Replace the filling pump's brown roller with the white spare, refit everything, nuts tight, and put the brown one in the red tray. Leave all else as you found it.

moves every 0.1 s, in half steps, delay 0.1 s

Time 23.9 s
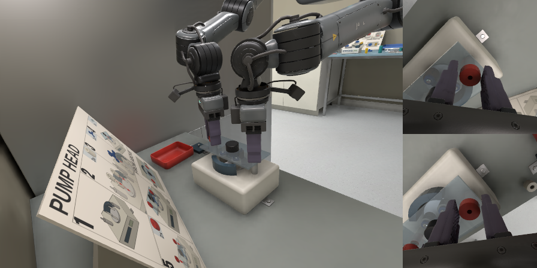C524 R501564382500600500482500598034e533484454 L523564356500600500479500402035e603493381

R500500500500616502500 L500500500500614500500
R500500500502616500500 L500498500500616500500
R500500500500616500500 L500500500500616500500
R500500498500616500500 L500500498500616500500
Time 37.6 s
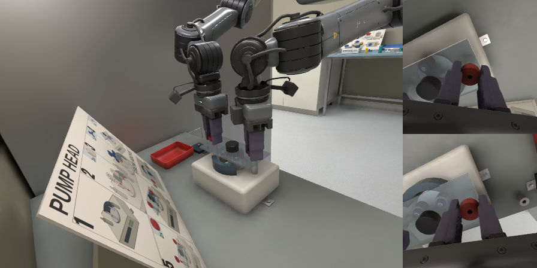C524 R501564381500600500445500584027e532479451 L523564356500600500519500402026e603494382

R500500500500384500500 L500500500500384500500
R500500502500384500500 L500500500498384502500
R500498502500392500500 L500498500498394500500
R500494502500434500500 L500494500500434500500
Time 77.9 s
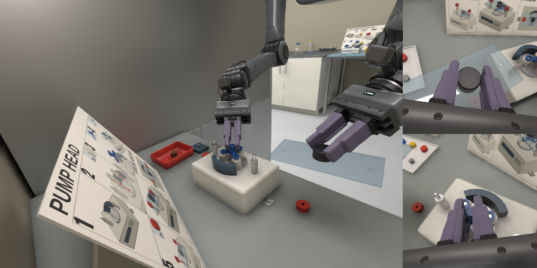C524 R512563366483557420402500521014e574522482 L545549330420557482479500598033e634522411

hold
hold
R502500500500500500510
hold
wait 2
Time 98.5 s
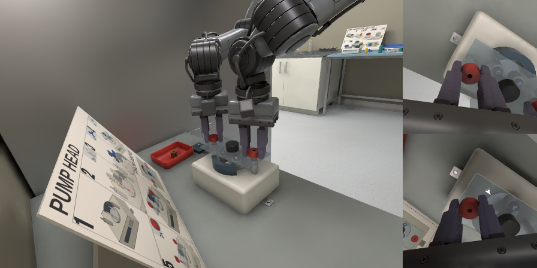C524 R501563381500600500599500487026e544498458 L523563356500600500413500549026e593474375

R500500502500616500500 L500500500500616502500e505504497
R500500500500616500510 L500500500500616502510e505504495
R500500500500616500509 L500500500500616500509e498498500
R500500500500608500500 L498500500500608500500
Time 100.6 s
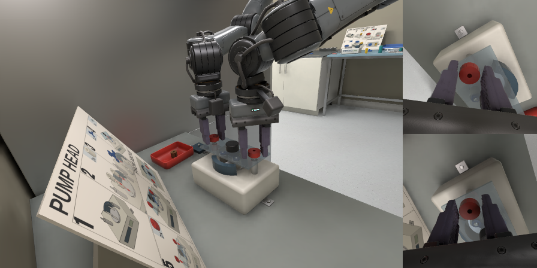C524 R501564382499600501588500547035e540495457 L523563356500600500400500490035e597481375

R500498500500384500500 L500500500500384500500e518538513
R500498500500384500500 L500502500500384500500
R500500500500386498500 L502502502500384500500
R500500500500386498500 L500500500500384500500
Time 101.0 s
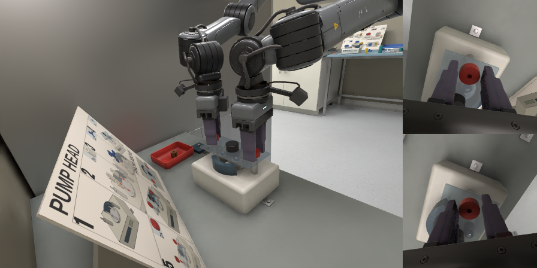C524 R501564382499600500530500595035e534487455 L523563355500600500436500423035e601488378

R500500500500384500500 L500500500500384500500
R500500500500384500500 L500500500500384500500
R500498498500384500500 L500502502500384500500
R500498498500382500500 L500500500500384500500
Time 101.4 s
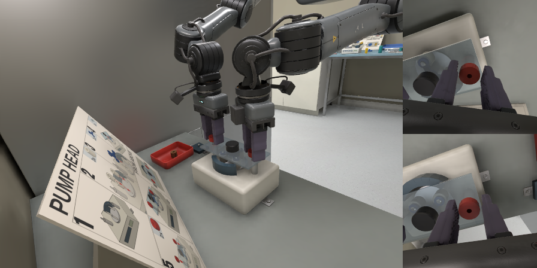C524 R501564382499600500437500577035e532479451 L523563356500600501530501405035e604496383

R500500500500382498484 L500500500500384500484
R500500500500384498500 L500500500498384500500
R500500500500392500500 L498500500498392500500
R500500500500434500500 L500500500500434500500
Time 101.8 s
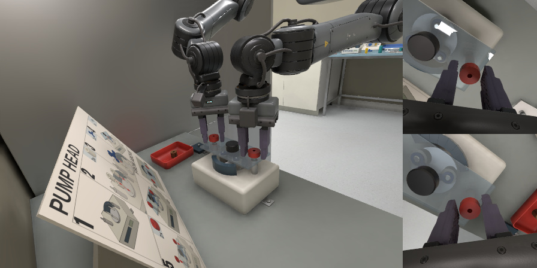C524 R501564382500600500400500500031e532474448 L523563356500600500593500463035e606501389

R500500500500486500500 L500500500500486500500
R500500500500546500500 L500500500498546500500
R500500500500592500492e495520515 L500500500500594500500
R500500500500614500500 L500500500500614500492
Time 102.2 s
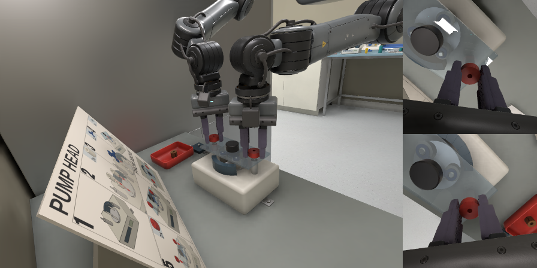C524 R501564382500600500400500506027e532473448 L523563356500600500591500458026e606502390

R500500500500616500500 L500500500500618500500
R500500500500616500500 L500500500500618500500
R500500500500618500500 L500500500500618500500
R500500500500618500500 L500500500500618500500
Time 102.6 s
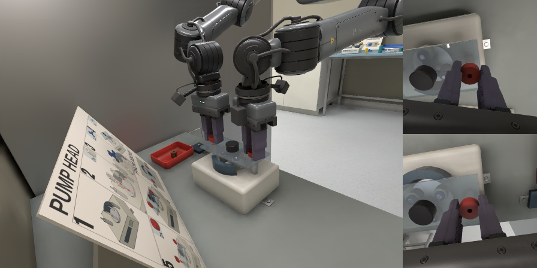C524 R501564381500600500441500581027e532478451 L523563356500600500524500403026e605498385

R500500500500616500500 L500500500500618500500
R500500500500616500500 L500500500500618500500
R500500500500616500500 L500500500500616500500
R500500500500616500500e520542515 L500500500500616500500
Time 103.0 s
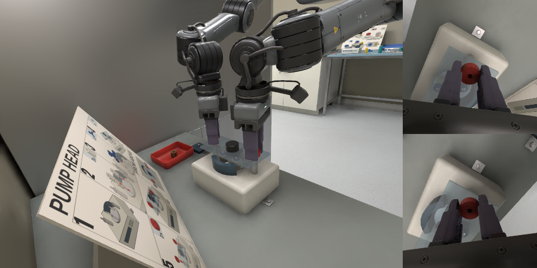C524 R501564381500600500515500599027e533484453 L523564356500600500449500414026e602490379

R500500500500618500500 L500500500500618500500
R500500502500618500500 L500500500500616500500
R500500502500616500500 L500500500500616500500
R500500502500616500500 L500500500500616500500
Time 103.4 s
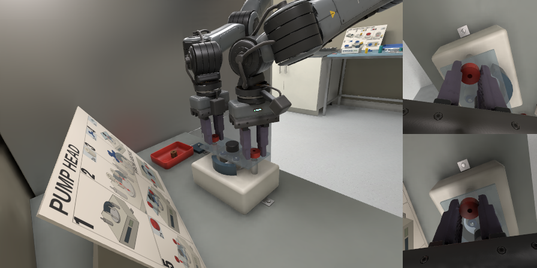C524 R501564381500600500591500540027e538493457 L523564356500600500400500496026e598482375

R500500502500616500500 L500500500500616500500
R500500502500616500500 L500500500498616500500
R500500502500616500500 L500500500500616500500
R500500502500616500500 L500500500500618500500
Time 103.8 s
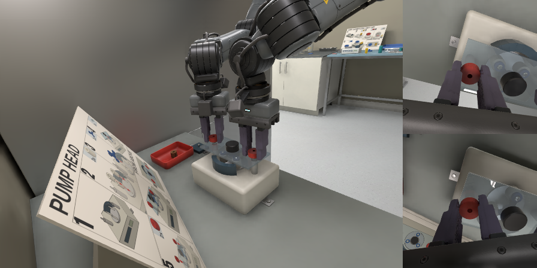C524 R501564381500600500589500455027e544499458 L523564356500600500434500575026e595477375

R500500502500616498510 L500500500500616500510
R500500502500616498508 L500500500500616500509
R500500502500608500500 L500500500500608500500
R500500500500568500500 L500500500500568500500
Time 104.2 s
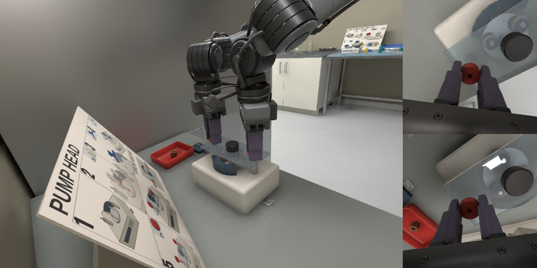C524 R501564381500600500522500402028e549501458 L523564356500600500516500599027e592473376

L498500502500524500500
L498500500
hold
hold
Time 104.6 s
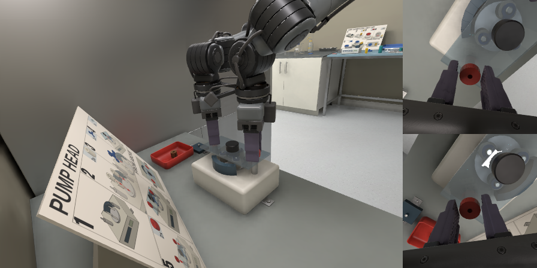C524 R501564381500600500502500400035e550501457 L523564356500600500535500594035e591471377

hold
R500500500500452500500 L500500500500452500500
R500500502500402500500 L500500500500402500500
R500500502500384500500 L500500500500384500500e516522490
R500500500500384500500 L500500500500384500500
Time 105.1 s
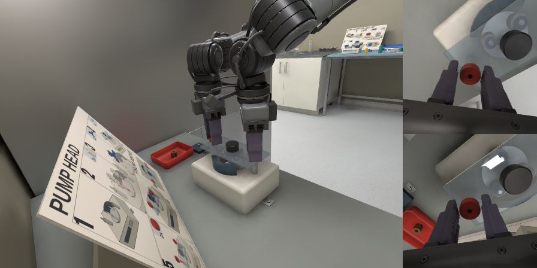C524 R501564381500600500527500404035e549501458 L523564355500600500511500599035e592472376

R500500498500384500500 L502500498500382500500
R500500500500384500500 L498500500500382500500
R498500502500384500500 L500500502500384500500
R500500500500384498500 L500500502500384500500
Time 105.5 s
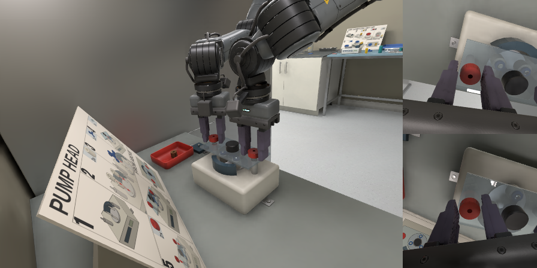C524 R501564382500600500596500471035e544499458 L523564355500600500422500562035e595477375

R500498500500384498500 L500500500500384500500
R500498500500384500500 L500500500500384500500
R500500500500384500500 L500500500500384500500
R502500500500386498500 L502502500500384500500
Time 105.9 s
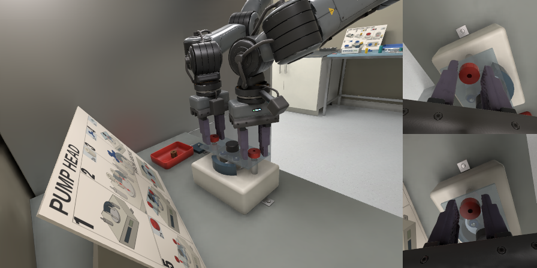C524 R501564382500600500588500547035e538492457 L523563356500600500400500490035e598482375

R500500500500386498500 L500502500500382500500
R500500500500384500500 L500500500500382500500
R500500500500384500500 L500500500500384500500
R500500500500384500500 L500500500500384500500
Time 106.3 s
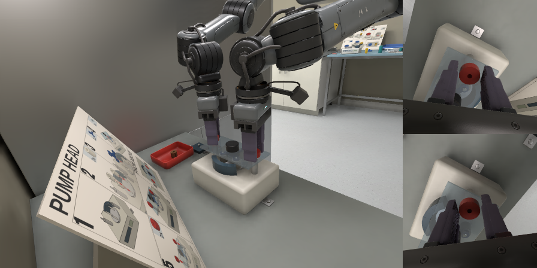C524 R501564382500600500508500600035e533484453 L523564356500600500455500411035e601489378

R500498500500384500500 L500500500500384500500
R500500500500384500500 L500500500500384500500
R500500498500384498500 L500502502500384500500
R500500500500384500484 L500500500500386500484
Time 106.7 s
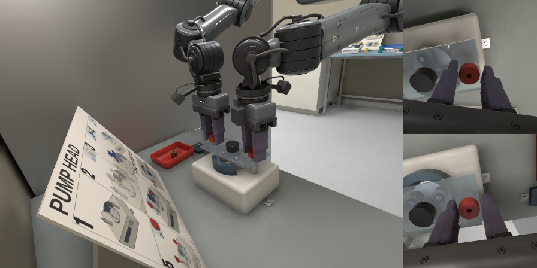C524 R501564382499600500428500569035e532477450 L523564355500600500541500409035e604497384

R500498500500384500500 L500500500500386500500
R500500500500392500500 L500500502500392500500
R500498498500432500500 L498500500498434500500
R500500500500484500500 L500500498498486500500
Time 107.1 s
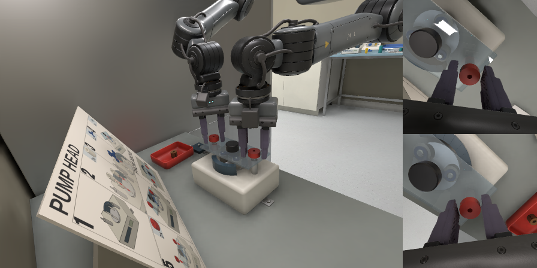C524 R501564382500600500400500491035e532473448 L523564356500600501596500472033e606501389

R500500500500546500500e497510508 L500500498498546500500
R500500500500594500500 L500500498500594500500
R500500500500614500500 L498500498500614500492
R500500500500616500500 L498500498498618500500
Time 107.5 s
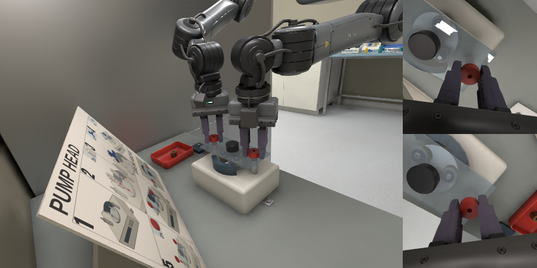C524 R501564382500600500401500517026e532474448 L523564356500600501586500448026e606501388

R500500500500616500500 L498500500500620500500
R498500500498616500500e501528516 L498500500500620502500
R498500500500618500500 L498500500500620502500
R498500500500618500500 L498500500500618500500
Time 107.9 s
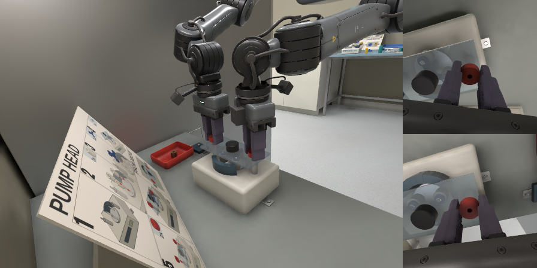C524 R501564382500600500450500587026e532479451 L523564356500600500514500401026e604495383

R498500500500616500500 L498500500500618500500
R498500500500616500500e513538516 L498500500500620500500
R498500500500616500500 L498500500500620500500
R498500502500616502500 L498500502500618500500
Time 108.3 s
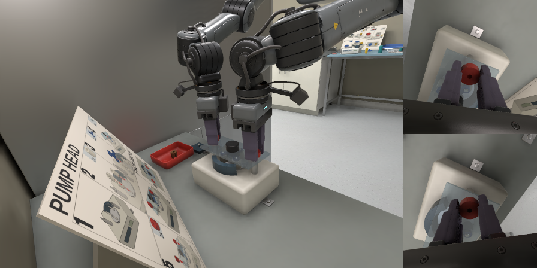C524 R501564381500600500525500597026e534485454 L523564356500600500441501419026e600487377

R498500502500618500500 L500500502500618500500
R500500502500618500500 L500500502500618500500
R500500502500616500500 L500500502500618500500
R500500502500616500500 L500500502500618500500
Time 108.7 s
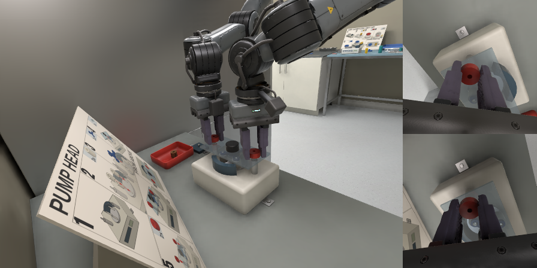C524 R501564381500600500591500541026e539494457 L523564355500600500400500496026e596479375

R500500502500616500500 L500500502500618500500
R500500502500616500500 L500500502500616500500
R500500502500616500500 L500500502500616500500
R500500502500616500510 L500500500500618500510
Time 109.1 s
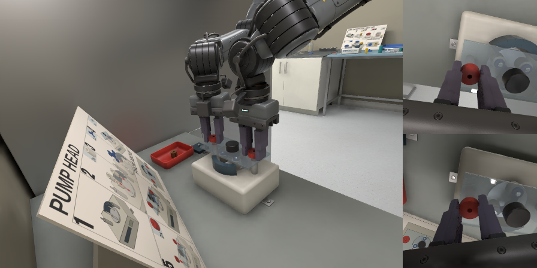C524 R501564381500600500584500445026e545499458 L523564355500600500443500582026e594475375

R502500502500616500509 L500500500500616500509
R502500502500608500500 L500500500500608500500
R502500502500566500500 L500500500500568500500
R502500500500524500500 L500500500500524500500
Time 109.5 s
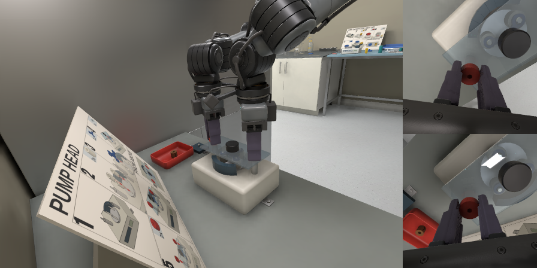C524 R501564381500600500513500401026e549501458 L523564356500600500525500597026e592472376

R500500498
hold
hold
hold
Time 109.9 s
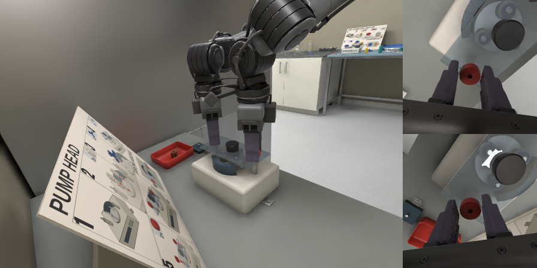C524 R501564382500600500502500400035e550501458 L523564356500600500535500594035e591471377

hold
R500500500500450500500 L500500500500452500500e516522488
R500500500500400500500 L500500500500402500500
R500500500500384500500 L502502498500384500500
R498498500500384500500 L498500500500382500500
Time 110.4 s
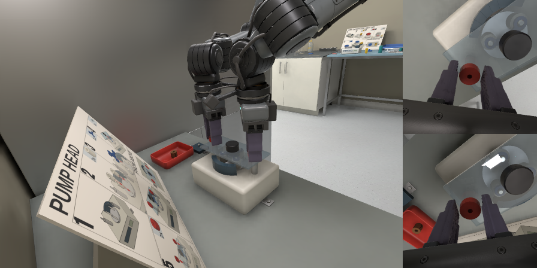C524 R501564382500600500528500404035e548501458 L523564356500600500511500599035e594475375

R498498500500384500500 L500500500500382500500
R500500500500384498500 L500500502500384500500
R502502500500384498500 L500500500500384500500e518530501
R500500500500384500500 L500500500500384500500
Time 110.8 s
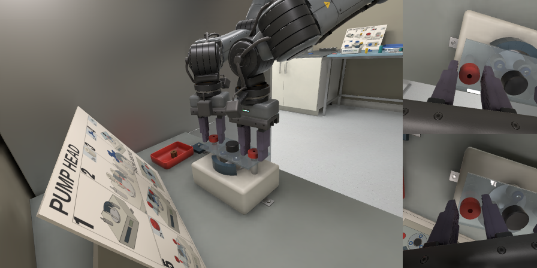C524 R501564382500600500596500472035e544499458 L523564356500600500422500563035e596478375

R500500500500384500500 L502502500500384500500
R500500500500386500500 L500500500500382500500
R500498500500386500500 L498500500500384500500
R500500500500384500500 L500500500500384500500
